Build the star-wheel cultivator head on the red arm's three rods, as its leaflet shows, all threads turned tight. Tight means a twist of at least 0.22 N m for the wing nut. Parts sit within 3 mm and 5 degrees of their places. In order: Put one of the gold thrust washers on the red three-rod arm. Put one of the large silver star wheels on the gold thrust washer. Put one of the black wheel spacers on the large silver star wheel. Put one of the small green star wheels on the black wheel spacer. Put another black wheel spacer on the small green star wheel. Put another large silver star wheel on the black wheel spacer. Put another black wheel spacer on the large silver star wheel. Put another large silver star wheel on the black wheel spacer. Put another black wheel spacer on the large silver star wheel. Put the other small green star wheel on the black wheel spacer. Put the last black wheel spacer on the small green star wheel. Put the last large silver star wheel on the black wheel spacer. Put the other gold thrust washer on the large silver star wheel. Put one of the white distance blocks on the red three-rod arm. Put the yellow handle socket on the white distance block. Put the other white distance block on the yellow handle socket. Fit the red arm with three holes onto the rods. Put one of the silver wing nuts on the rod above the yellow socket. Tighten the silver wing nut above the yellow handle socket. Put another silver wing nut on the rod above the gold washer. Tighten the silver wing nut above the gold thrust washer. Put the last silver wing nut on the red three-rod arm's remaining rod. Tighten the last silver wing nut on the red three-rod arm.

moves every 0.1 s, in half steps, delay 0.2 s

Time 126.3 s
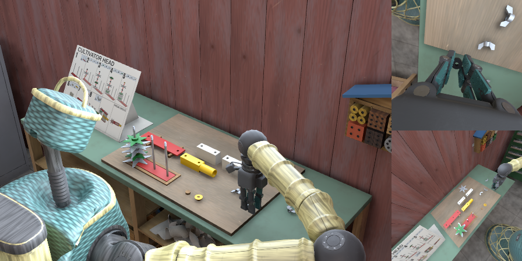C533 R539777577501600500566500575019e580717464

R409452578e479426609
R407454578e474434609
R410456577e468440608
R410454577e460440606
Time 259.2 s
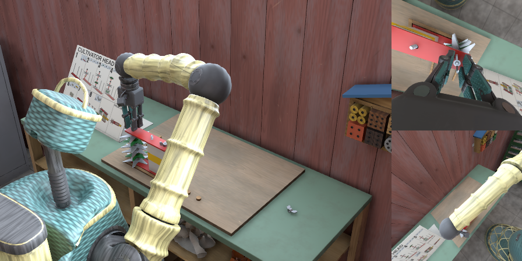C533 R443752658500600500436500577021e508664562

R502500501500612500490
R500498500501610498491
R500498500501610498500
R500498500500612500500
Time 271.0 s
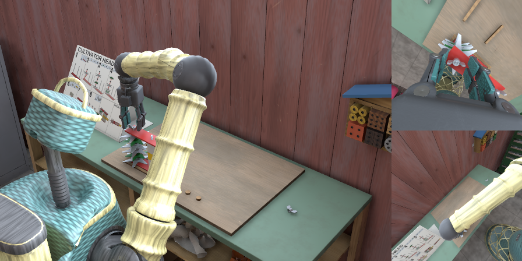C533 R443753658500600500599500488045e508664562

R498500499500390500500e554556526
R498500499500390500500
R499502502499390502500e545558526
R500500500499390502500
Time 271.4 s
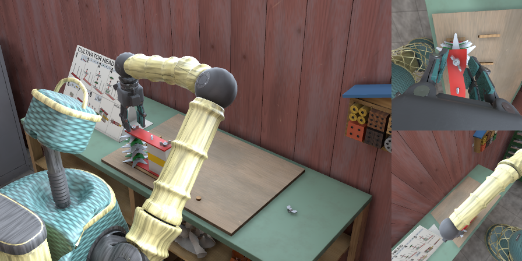C533 R443752658500600500576500565045e520676567

R500500500500388500500e536556526
R498500499500388500500
R498500499500390500500e528556524
R498500499500390500500
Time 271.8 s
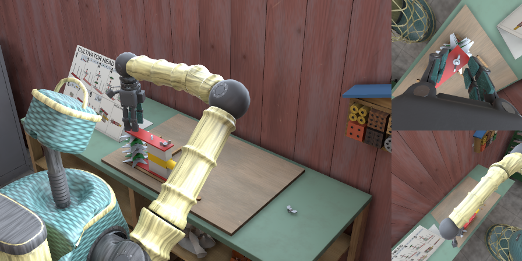C533 R443752658500600500501500600045e528688573

R500500500499392502500e522552523
R500498500499394502500e520552522
R500500500500394500500
R498502499500394500500e512546520
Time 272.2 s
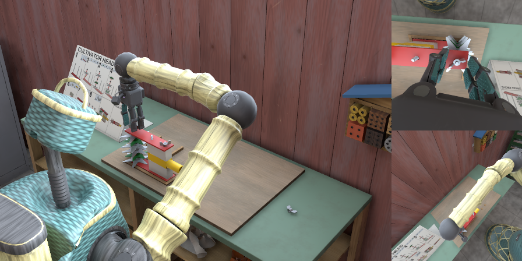C533 R443752658500600500428500569045e533699578

R497500501500394500500
R499502502500394500496e509544518
R500500500500396500500e509546518
R500500500500396500500
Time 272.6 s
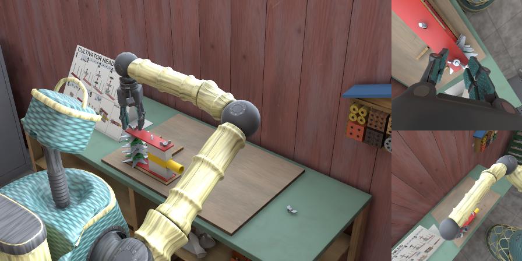C533 R443752658500600500400500496045e535709582

R500500500500426500500e503528511
R498500499500470500500
hold
R500498500500500500500
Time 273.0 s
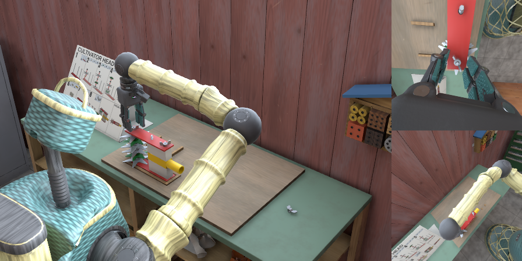C533 R443753658500600500421500438041e536715584

hold
R500500500
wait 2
R498500499500504500472
R498500499500514500500
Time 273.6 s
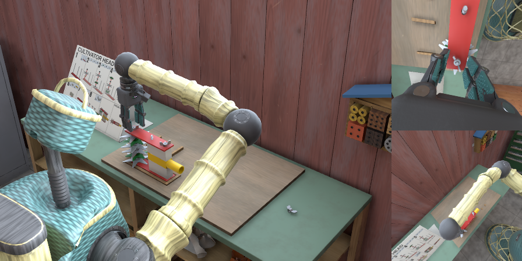C533 R443753658500600500422500438041e536715584

R500500500500548500500e499482493
R500500500500584500500e498470487
R500500500500602500500
R500500500500604500500e491458482
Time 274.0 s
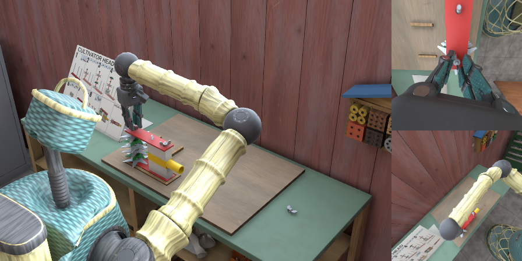C533 R443753658500600500409500459013e535711583

R500498500500584500500
R500500500500556500500e495480493
R500498500500538500500
R500500500500534500500
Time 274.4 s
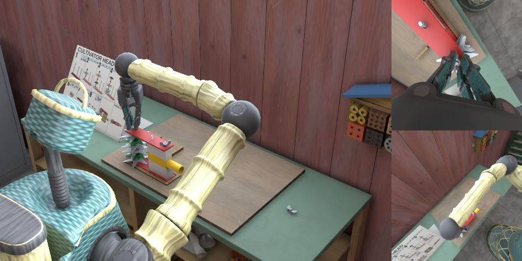C533 R443753658500600500403500526014e534704580

R500500500500536500500e494486494
R500500500498536499500
R500500500498554499500e493478492
R500500500501582498500
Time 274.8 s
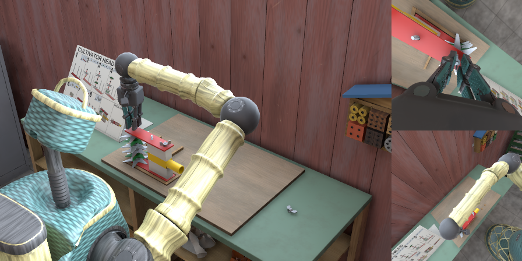C533 R443753658500600500414500551013e533701578

R498498499501600498500e483454480
R498498499500608500500
R500500500500610500500e475450478
R500500500501612498500
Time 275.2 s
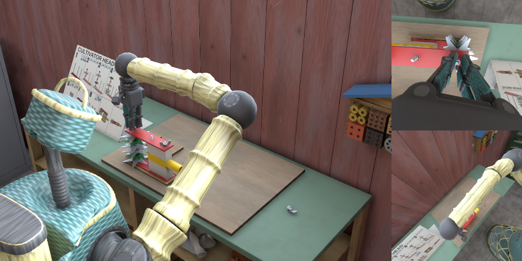C533 R443753658500600500461500592013e529691574

R500500500500594500500e474454482
R500498500500564500500
R502500501500544500500e488482493
R500500500500538500500
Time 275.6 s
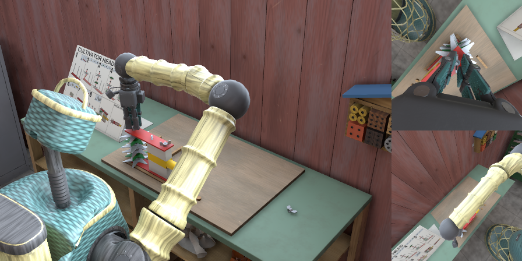C533 R443753658500600500533500594014e524681570

R500500500500536500500
R500500500498536499500
R500498500498536499500e485484494
R500500500501536498500
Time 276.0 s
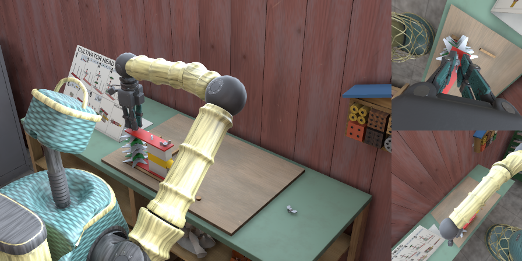C533 R443753658499600500559500581014e521677568

R500500500501536498500
R500498500500538500500e488484493
R500498500500538500500
R500500500500536500500
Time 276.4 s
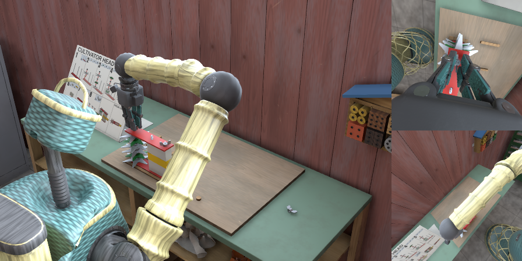C533 R443753658500600500579500562014e518674567

R500500500500552500500e475474487
R500500500501582498500e460460481
R500500500501604498500
R500498500500610500500e435448473
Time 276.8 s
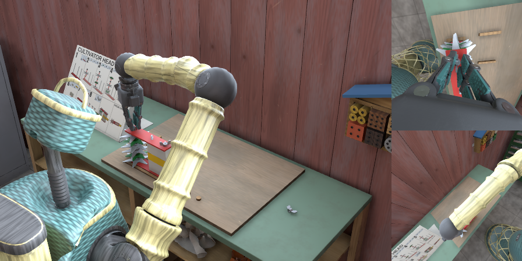C533 R443753658499600500596501528014e512668564

R502498501498594499500
R502498501498564499500e459472487
R500500500501544498500
R501500498501538498500
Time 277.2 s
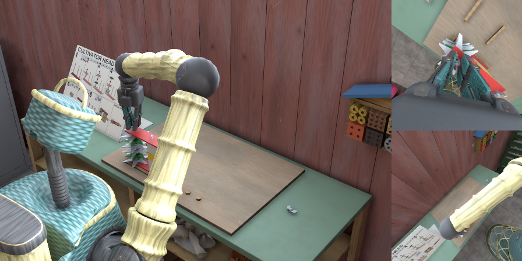C533 R443753658500600500590500457013e500659559

R501500498500536500500e477488492
R500500500500536500500
R502500501500536500500
R500500500500536500500
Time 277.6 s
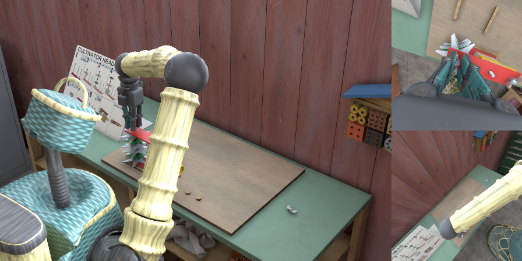C533 R443753658500600500574500433013e495655557

R501498498501536498500e474488493
R501498498501538498500
R500500500500538500500
R498500499498536499500
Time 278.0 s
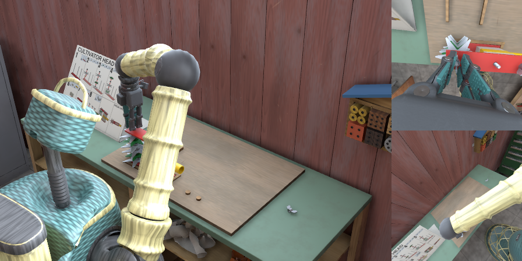C533 R443753658500600500553500415013e489652555

R500500500498552499500
R500500500500582500500e433478485
R498500499501586498500
R500498500501564498500
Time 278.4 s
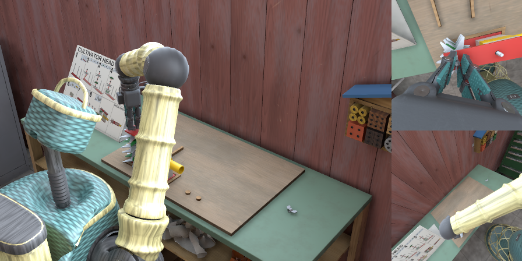C533 R443753658500600500517500402014e478648553

R500500500500544500500e465492493
R502500501500538500500
R502500501500536500500
R499500502500536500500
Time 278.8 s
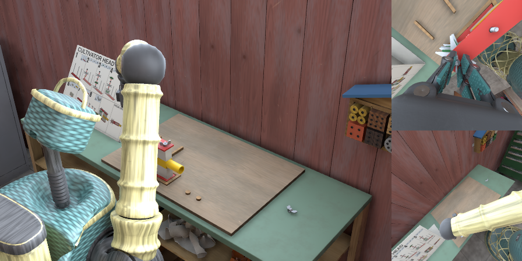C533 R443753658500600500472500404014e468646551

R500500500500528500531
R500500500500514500500
R500500500
hold
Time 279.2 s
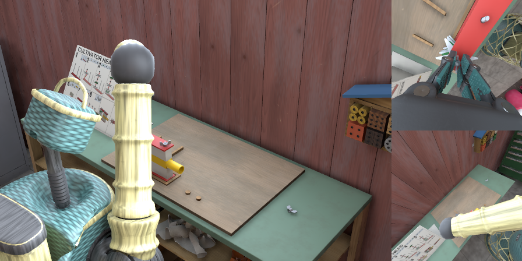C533 R443753658500600500450500413027e462645550

R500500500500474500500e528504503
R498500499500430500500
R500500500500400500500e594518516
R502500501500390500500
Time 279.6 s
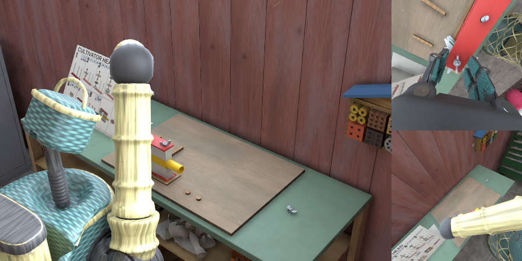C533 R443753658500600500463500407044e468646551

R500500500500388500500
R498500499501388503500e595536521
R498500499499390502500e596542524
R502500501499390502500
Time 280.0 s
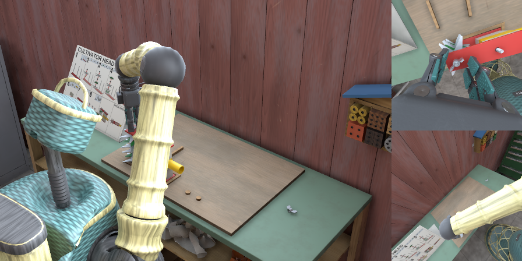C533 R443753658500600500544500410044e489653556

R500500500500390500500e577546525
R498500499500390500500
R500500500499390502500e567554527
R500500500499390502500
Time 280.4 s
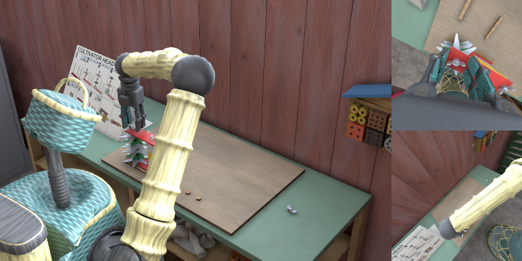C533 R443753658500600500596500473044e506663561

R500500500501390503500e558556526
R498500499502388501500
R498502499500388500500e546558529
R497500501500390500500
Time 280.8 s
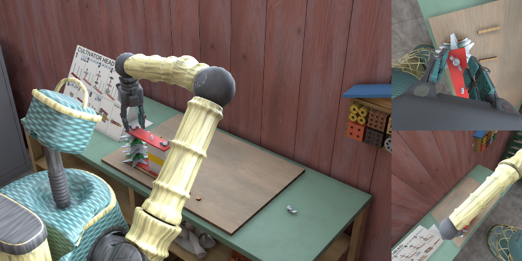C533 R443753658500600500585500553044e519674567

R499500502500390500500e538558527
R500500500500390500500
R500502500499390502500e530556525
R498500499499390502500e526556523
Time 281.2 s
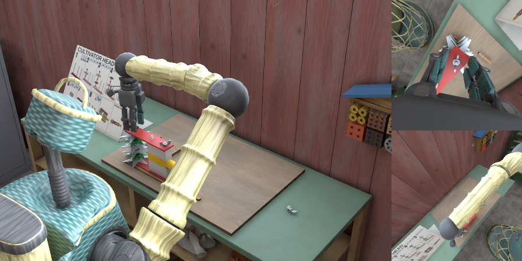C533 R443753658500600500517500599044e527687573

R500500500500390500500e522554523
R500500500500392500500
R500500500500394500500e517546520
R498500499500394500500
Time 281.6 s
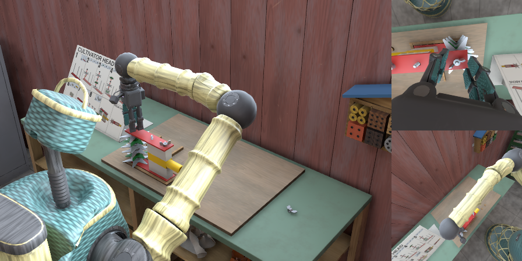C533 R443753658500600500438500579044e532698577

R500500500500394500500e513546518
R498500499500394500500
R500502500499394502496e509546518
R500500500500396500500e509548518
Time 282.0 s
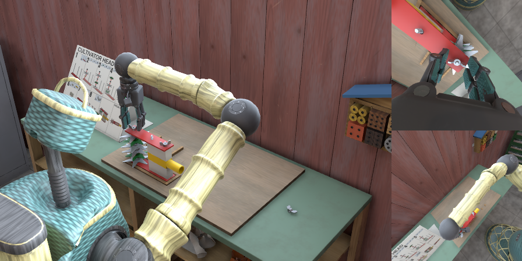C533 R443753658500600500401500510044e535708581

R500500500500406500500
R498500499500442500500
hold
hold
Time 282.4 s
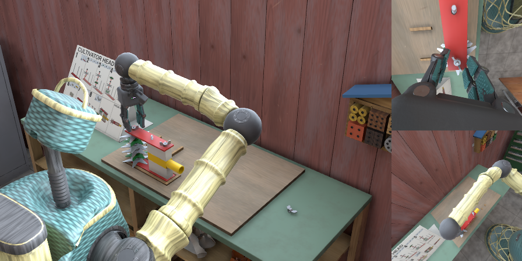C533 R443753658500600500418500442041e536715584

hold
hold
hold
R499500502500504500472
R499500502500514500500
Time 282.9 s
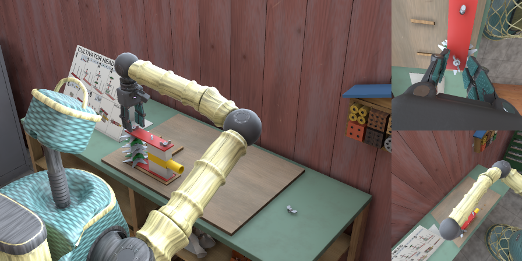C533 R443753658500600500420500440041e536715584

R500500500500548500500e498488495
R501500498500584500500
R501500498500600500500e494462486
R500498500500606500500e492460485
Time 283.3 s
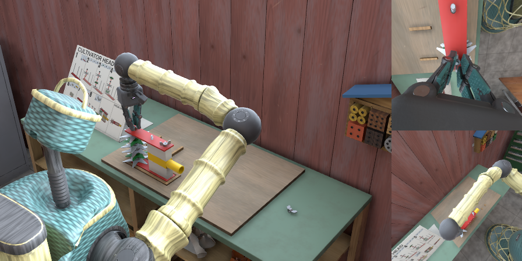C533 R443753658500600500404500471013e535711583

R500500500500592500500
R500498500500564500500e494474490
R500498500500542500500
R500500500500536500500
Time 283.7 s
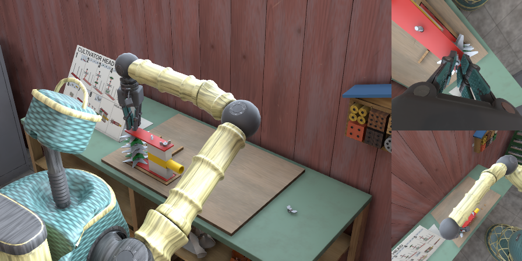C533 R443753658500600500406500535013e534704580

R500500500499536497500e494486494
R498500499499534497500
R500500500500538500500
R500500500500564500500e493472487
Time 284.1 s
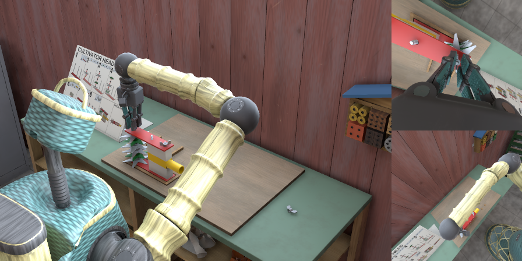C533 R443753658500600500419500559013e533701579

R500500500500590500500
R500500500500582500500e486462484
R498498499500556500500
R500500500500542500500e492484494
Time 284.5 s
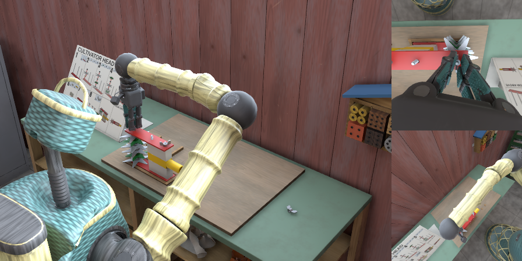C533 R443753658500600500462500592013e530693575

R500498500501538498500
R500498500500536500500
R500500500500534500500e492484494
R500500500500544500500
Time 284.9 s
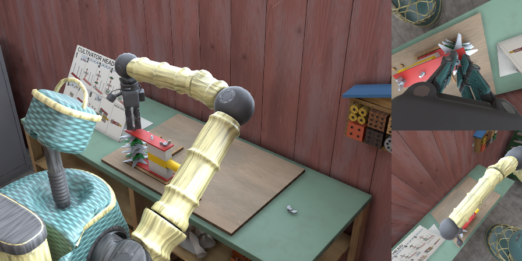C533 R443753658500600500491500600013e528689573

R500500500500574500500e481466485
R498500499500602500500e472454481
R500498500499612497500
R500498500499608497500e459446476
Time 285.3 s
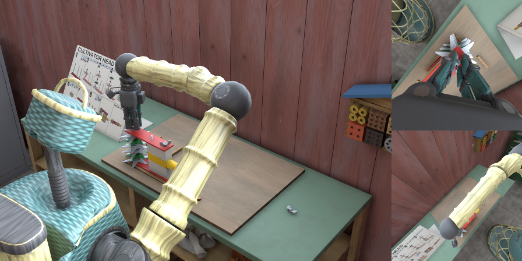C533 R443753658499600500543500590013e524682570

R499498502500582500500
R500500500500554500500
R500500500500540500500
R500500500500538500500e486482493
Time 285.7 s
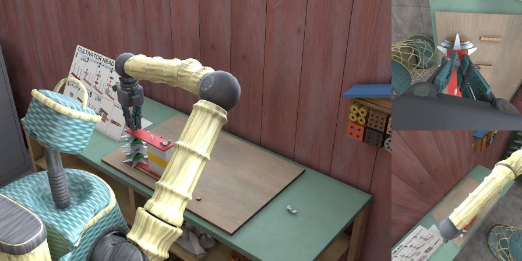C533 R443753658500600500588500548013e517673566

R500500500500538500500
R500500500501542498500
R500500500501568498500e465468484
R500498500500600500500
